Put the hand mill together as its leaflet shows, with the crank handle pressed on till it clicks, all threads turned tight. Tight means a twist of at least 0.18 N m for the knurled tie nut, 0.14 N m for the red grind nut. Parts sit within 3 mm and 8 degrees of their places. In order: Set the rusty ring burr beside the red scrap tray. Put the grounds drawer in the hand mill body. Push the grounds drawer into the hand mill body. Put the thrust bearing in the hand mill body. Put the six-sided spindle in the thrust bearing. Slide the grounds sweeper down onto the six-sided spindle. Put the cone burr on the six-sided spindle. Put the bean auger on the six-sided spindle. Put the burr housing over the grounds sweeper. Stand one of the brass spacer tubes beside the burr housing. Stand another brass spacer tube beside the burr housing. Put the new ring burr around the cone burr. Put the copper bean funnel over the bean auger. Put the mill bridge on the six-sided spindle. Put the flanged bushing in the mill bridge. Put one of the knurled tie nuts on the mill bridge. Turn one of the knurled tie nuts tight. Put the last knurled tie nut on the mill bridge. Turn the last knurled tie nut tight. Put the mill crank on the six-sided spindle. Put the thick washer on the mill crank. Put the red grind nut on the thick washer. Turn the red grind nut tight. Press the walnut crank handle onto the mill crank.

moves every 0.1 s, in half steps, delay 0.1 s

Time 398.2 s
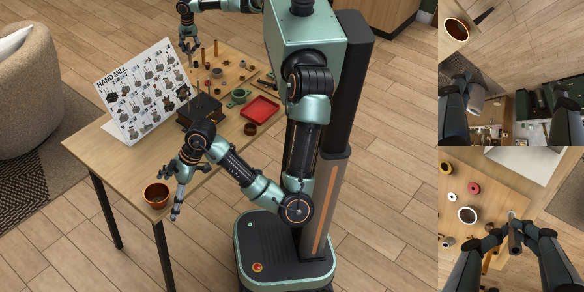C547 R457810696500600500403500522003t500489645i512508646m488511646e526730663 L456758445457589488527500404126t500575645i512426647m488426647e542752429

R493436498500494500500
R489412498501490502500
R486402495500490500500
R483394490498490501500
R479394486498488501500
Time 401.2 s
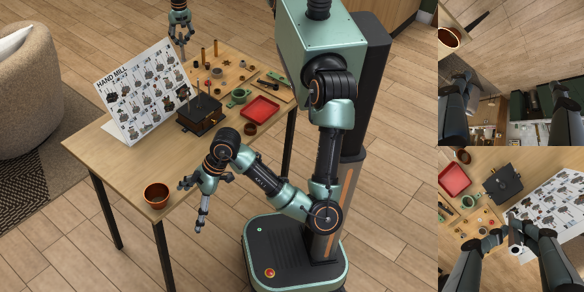C547 R455758636500600497404499471002t500489645i512508646m488510646e532712663 L472758435458589485531499405126t500575645i512426647m488426647e561751422

R501498502 B454526525
B464520520
B477513513
B491505506
hold
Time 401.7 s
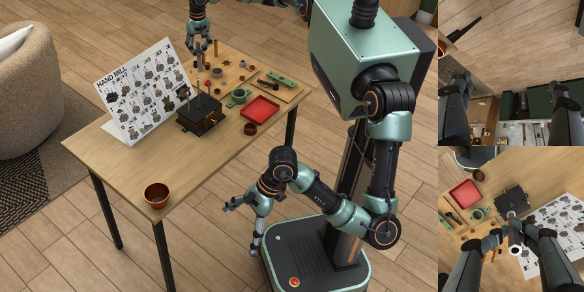C547 R474756615499600498407498463002t500489645i512508646m488510646e543714649 L507757416458589482539500408126t500575645i512426647m488426647e592752413

hold
hold
hold
hold
hold
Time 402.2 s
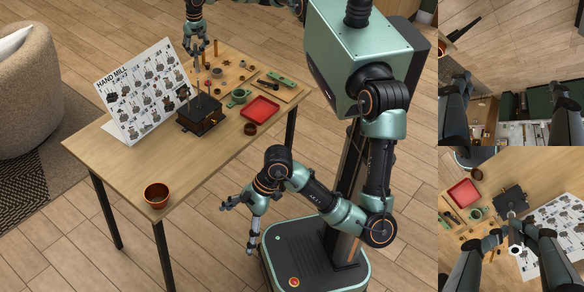C547 R471757616500600497407499463002t500489645i512508646m488510646e543713649 L505758417459589482539499408126t500575645i512426647m488426647e592752413

Ri500490496
hold
hold
R502484499500490500500
R504464499500482500500
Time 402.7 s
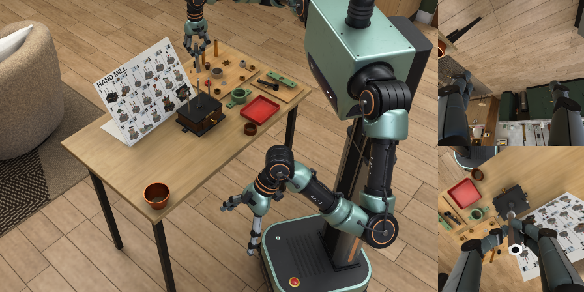C547 R471757616500600497407499463003t500489645i512508646m488510646e543714649 L505758417459589482539500408126t500575645i512426647m488426647e592752413

R504438499500482500500
R503426498
R502456499500508500500
R502502499500522500500
R503538500500518500500
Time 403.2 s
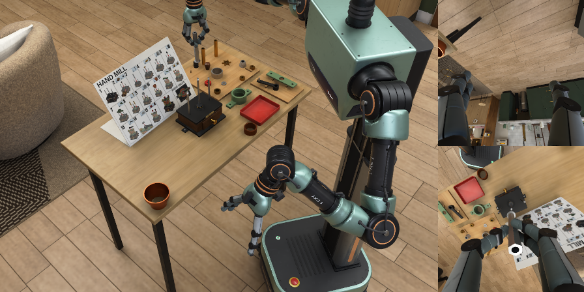C547 R471745616500600497410499457003t500489645i512508646m488510646e540712648 L505758417459589482539500408126t500575645i512426647m488426647e593752413

R504554499500508500500
R504550499
R504538499
R503518500
hold
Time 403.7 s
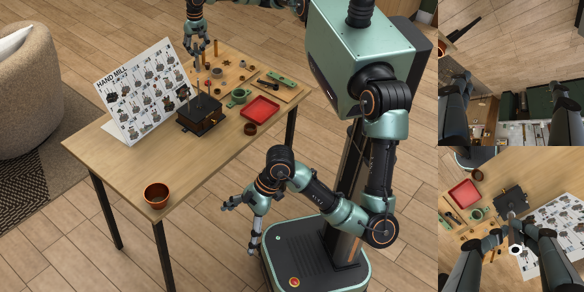C547 R471757616500600497407499463003t500489645i512508646m488510646e543715648 L505758417459589482539500408126t500575645i512426647m488426647e592752413

hold
hold
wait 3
R504496499
hold
hold
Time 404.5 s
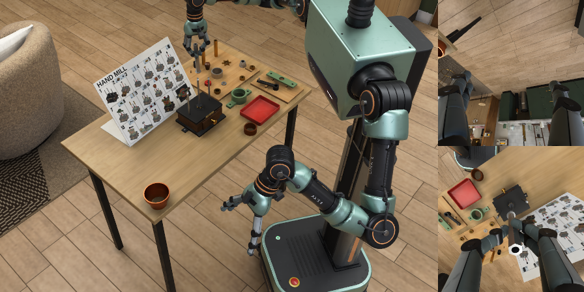C547 R471757616500600497407499463003t500489645i512508646m488510646e543715648 L505758417459589482539500408126t500575645i512426647m488426647e592752413

R504516499
R504532499
R504532499
R504522499499500498500
R504512499
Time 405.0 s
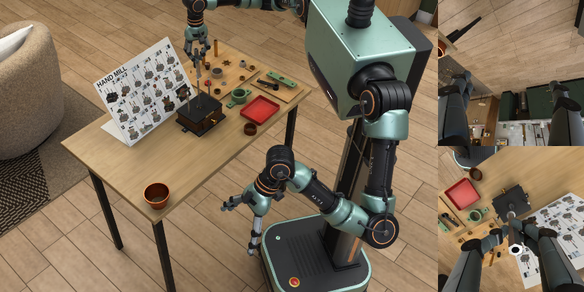C547 R471763616500600497407499463003t500489645i512508646m488510646e544718648 L505758417459589482539500408126t500575645i512426647m488426647e592752413

R503508500
R503508500
R504506499
R504502499
hold
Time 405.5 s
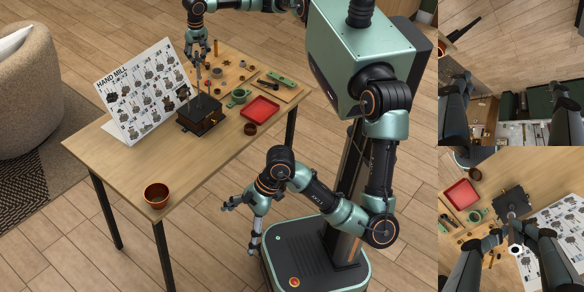C547 R472766616500600497407499463002t500489645i512508646m488510646e544720647 L505758417459589482539500408126t500575645i512426647m488426647e592751413

hold
hold
R501496502
R503492500
R503494500
R503498500
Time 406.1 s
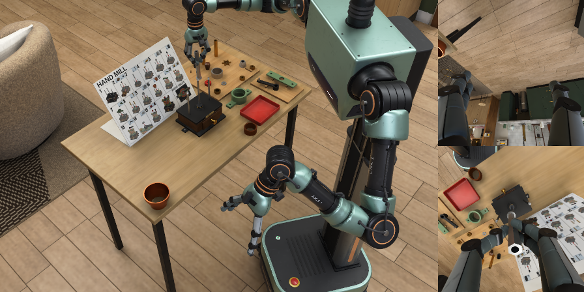C547 R471765616501600497407499463002t500489645i512508646m488510646e544720647 L505758417459589482539500408126t500575645i512426647m488426647e592752413

R503502500
R503504500
hold
hold
hold
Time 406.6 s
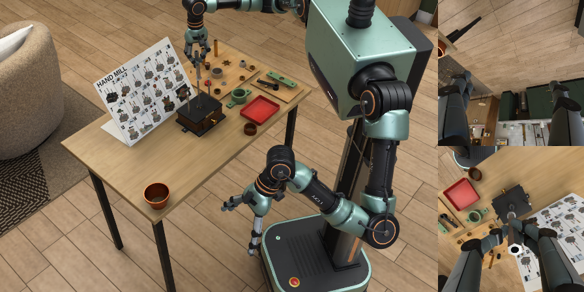C547 R471766616500600497407499463002t500489645i512508646m488510646e544720647 L505758417459589482539500408126t500575645i512426647m488426647e592751413

R503496500
R503492500
R504494499
R507498500
R507502500
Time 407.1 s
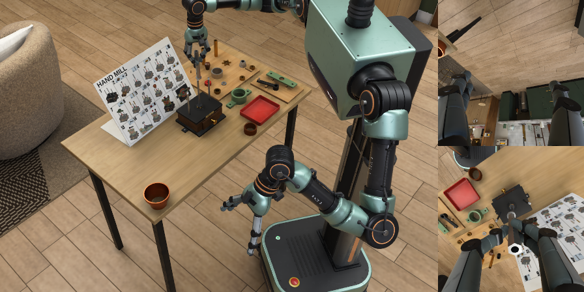C547 R471765616501600497407499463002t500489645i512508646m488510646e544720647 L505758417459589482539500408126t500575645i512426647m488426647e592752413

R504504499
hold
hold
hold
R501496502
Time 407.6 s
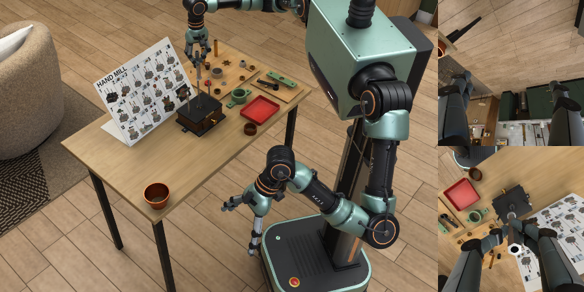C547 R472766616500600497407499463002t500489645i512508646m488510646e544720647 L505758417459589482539500408126t500575645i512426647m488426647e592752413

R502492499
R502494499
R500498497
R502502499
R503504498
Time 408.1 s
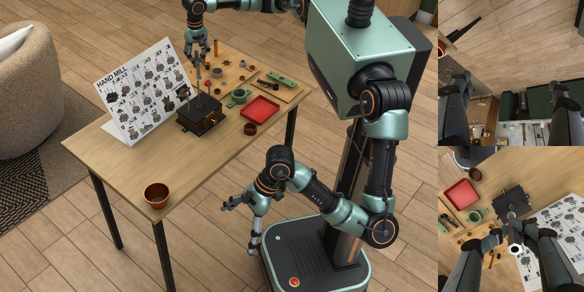C547 R471765616501600497407499463002t500489645i512508646m488510646e544720647 L505758417459589482539500408126t500575645i512426647m488426647e592752413

hold
R503502500
hold
hold
R503484500
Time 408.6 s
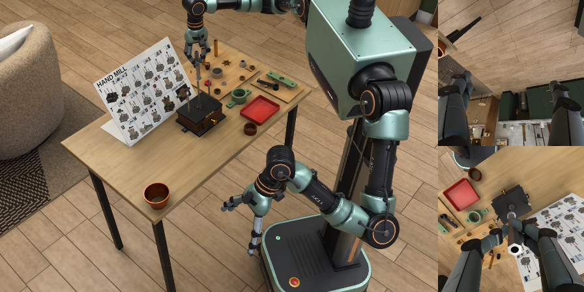C547 R471766615500600497407499463002t500489645i512508646m488510646e544721646 L505758417459589482539500408126t500575645i512426647m488426647e592752413

R503464500
R503454500
R504458499
R504474499
hold
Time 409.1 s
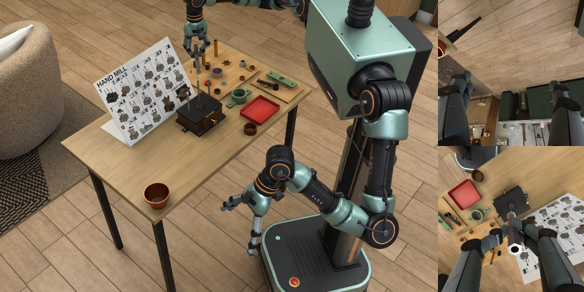C547 R471757616500600497407499463002t500489645i512508646m488510646e543717648 L505758417459589482539500408126t500575645i512426647m488426647e592752413

hold
hold
hold
R503514500500496503500
R503530500501492504500
R503532500501492504500
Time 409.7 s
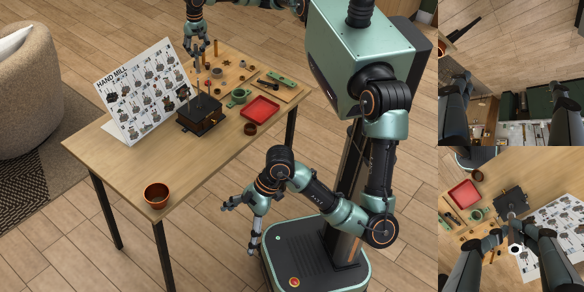C547 R471759616500600497408499462002t500489645i512508646m488510646e543716648 L505758417459589482539500408126t500575645i512426647m488426647e592752413

R503524500500494503500
R503514500
R502508499
R502506499501500502500
R503506500
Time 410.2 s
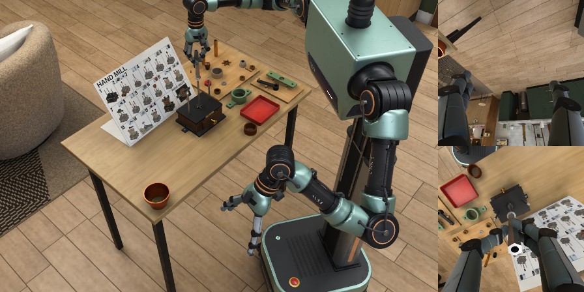C547 R471765616498600497409497458002t500489645i512508646m488510646e545718648 L505758417459589482539500408126t500575645i512426647m488426647e592752413

hold
hold
R504498499
hold
hold
hold
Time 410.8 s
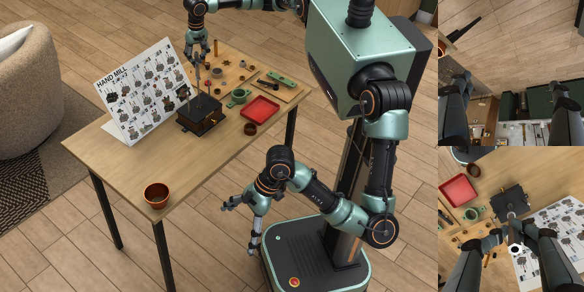C547 R471766616498600497409497458002t500489645i512508646m488510646e545719648 L505758417459589482539500408126t500575645i512426647m488426647e592752413

R504518499
R503542500
R503554500
R503554500
R504554499
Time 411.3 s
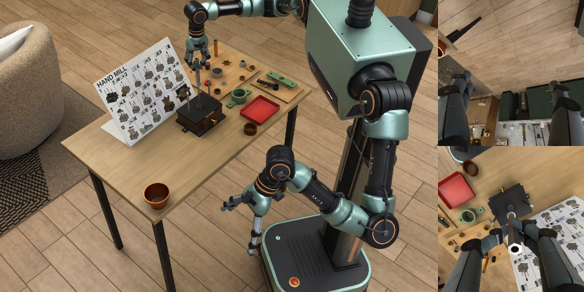C547 R471775616498600497409497458002t500489645i512508646m488510646e546724646 L505758417459589482539500408126t500575645i512426647m488426647e592752413

R503554498
R502552499
R503554500
R504554499
R504552499
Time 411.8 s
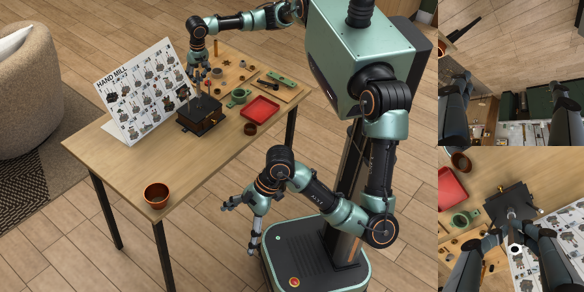C547 R471791616498600497409497458002t500489645i512508646m488510646e549735640 L505758417459589482539500408126t500575645i512426647m488426647e592752413

R503544498
R504536499
R504524499
R503516498
R503506498
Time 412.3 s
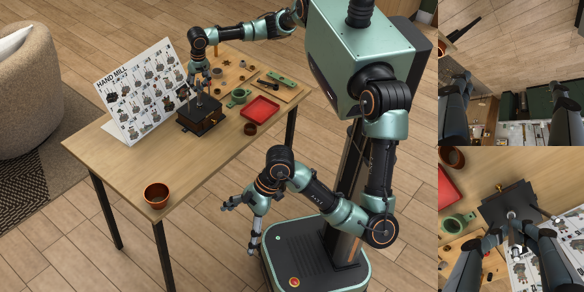C547 R471801616498600497409497458002t500489645i512508646m488510646e550742635 L505758417459589482539500408126t500575645i512426647m488426647e592752413

hold
hold
Rt500507497i500495498m500494498
Rt500499500i500499500m500499500
Rt500498500i500501500m500501500
R504494499t500497500i500503500m500502500
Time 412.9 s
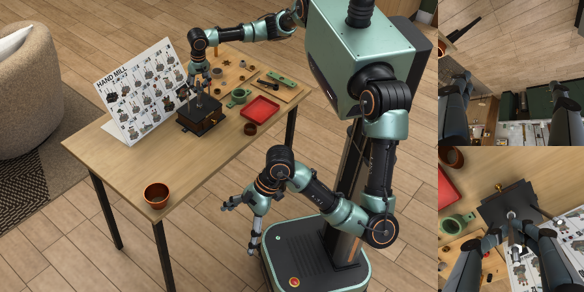C547 R471802616498600497409497458005t500488645i512508647m488511646e550742634 L505758417459589482539500408126t500575645i512426647m488426647e593752413

R504488499t500497500i500504500m500503500
R503480500t500493500i500511500m500507500
R503468500t500493500i500512500m500509499
R502460499t500494500i500508500m500509499
R502462499m500503500
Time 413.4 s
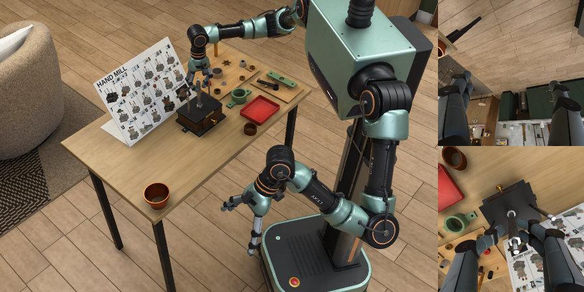C547 R471798616498600497409497458020t500481645i512517647m488519647e550740636 L505758417459589482539500408126t500575645i512426647m488426647e593752413

R501468502
R501480502
hold
Rm500499500
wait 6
Rt500497501i500503501m500503501
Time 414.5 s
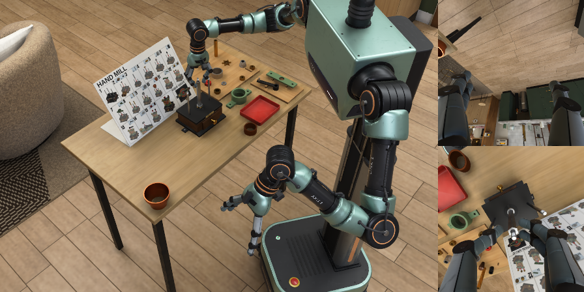C547 R471792616498600497409497458026t500478645i512521647m488521646e549736639 L505758417459589482539500408126t500575645i512426647m488426647e592752413

Rt500484505i500516504m500515504
Rt500466505i500534504m500529504
Rt500458500i500541500m500543500
Rt500464496i500538496m500539496
Ri500524495
Rt500489497
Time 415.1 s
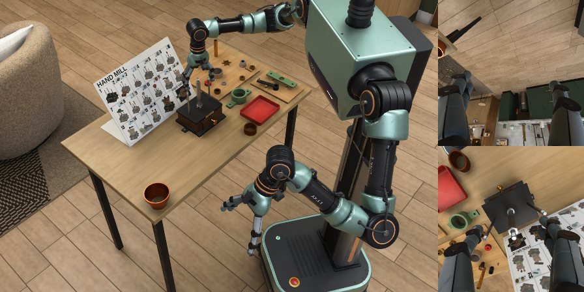C547 R471792616498600497409497458109t500436649i512562650m488562650e549736639 L505758417459589482539500408126t500575645i512426647m488426647e592752413

hold
hold
Rm500501500
R503488508500502500500t500508500i500492500m500491500
R507468520500508500500t500512500i500488500m500487500
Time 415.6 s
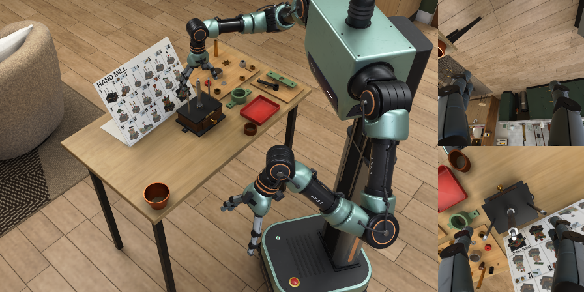C547 R471792616498600497409497458126t500425646i512574647m488574646e549736639 L505758417459589482539500408126t500575645i512426647m488426647e592752413

R511468542500514500500t500511500i500489500m500488500
R515492566500518500500t500508499i500490499m500489499
R515522569500518500500t500506500i500489500m500488500
R511546547500514500500t500506500i500489500m500488500
R507554522500510500500t500506500i500488500m500487498
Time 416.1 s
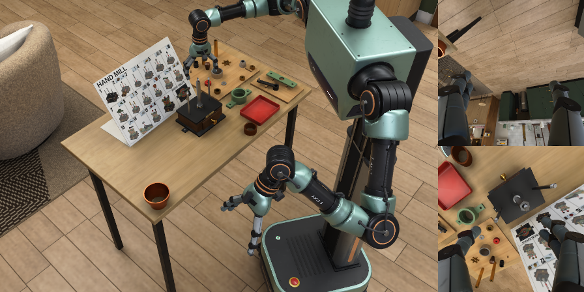C547 R473790628498600498405497469098t500440646i512557647m488555646e551722648 L505758417459589482539500408126t500575645i512426647m488426647e592751413

R504548505t500507500i500488497m500488494
R502530496t500508499i500488492m500487488
R504512495t500509499i500487485m500488486
Rt500509497i500490487m500496493
Rt500509493i500497493m500497495
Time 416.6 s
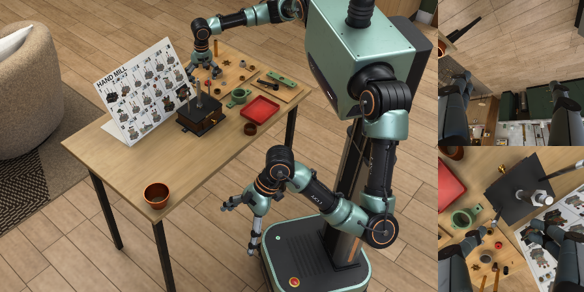C547 R474800630498600498404497474067t500451645i512536639m488534635e553730645 L505758417459589482539500408126t500575645i512426647m488426647e592752413

Rt500510489i500498497
Rt500511488i500501500m500501500
Rt500508497i500497498m500499499
Rt500500499i500499500 B498498501
Rt500500496m500499499 B493493502
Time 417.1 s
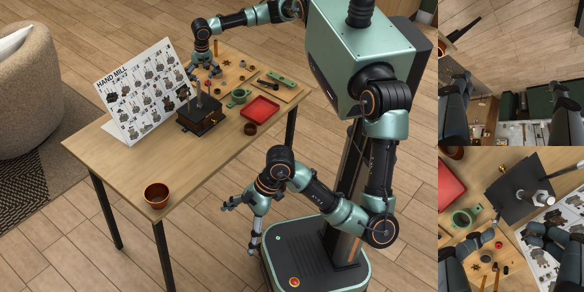C547 R474800631498600498404497474047t500467633i512532631m488532631e553730645 L505758417459589482539500408126t500575645i512426647m488426647e592752413

Rt500500498i500499499m500499499 B486485504
R506498505500500500500t500505498i500495498m500495498 B478477507
Rt500501500i500500499m500499500 B471470509
Rt500500498i500502501m500501501 B466464511
B461459512
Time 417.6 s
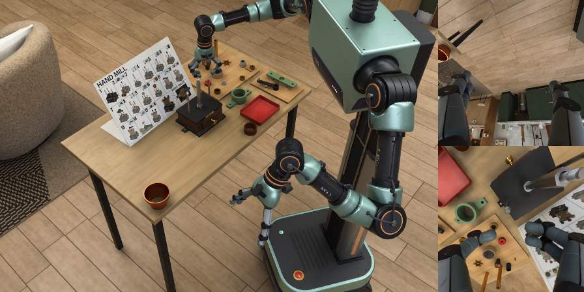C547 R478800638498600498404498472042t500469631i512528629m488528629e557729655 L514758425459589482541500409126t500575645i512426647m488426647e602751423

B457455513
Rm500501500 B455452514
B454451515
B453450515
B455453514
